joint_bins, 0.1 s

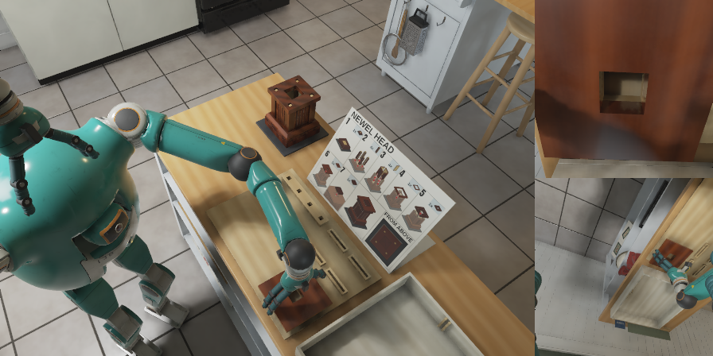R joints 162 53 -61 96 -40 115 -173, 209 -54 566, 26 0 -96, 0 100 0, 126, tips 0 -75 146, 12 74 147, -12 74 147. L joints 86 37 -58 61 -105 91 100, 610 161 54, 0 0 -100, 48 88 0, 126, tips 0 92 134, 12 -89 137, -12 -89 137. Torso joints 451. Base. Camera 776 -268 1194, -30 52 -80, 87 50 0

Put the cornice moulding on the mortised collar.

128 128 128 128 128 128 128 255 128 128 128 128 128 128 128 128 128 127 127 127 126 127 126 127 255 128 126 130 128 130 129 128 129 128 128 128 128 128
